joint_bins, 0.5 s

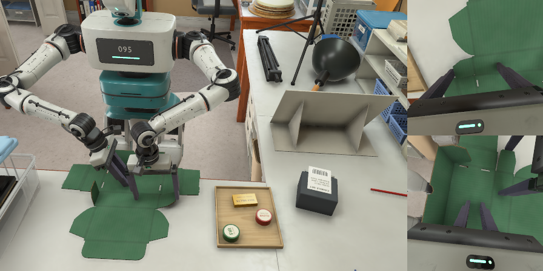R joints 76 24 -91 95 86 -60 -24, 440 36 19, -1 43 -90, 100 4 0, 29. L joints 91 27 -106 84 90 -79 59, 513 157 28, 0 9 -100, 2 -100 -9, 127. Torso joints 322. Base. Camera 1235 323 871, -78 -2 -62, -5 100 4

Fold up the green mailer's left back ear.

128 128 128 128 128 128 128 58 117 148 135 132 131 147 111 251 128 128 128 128
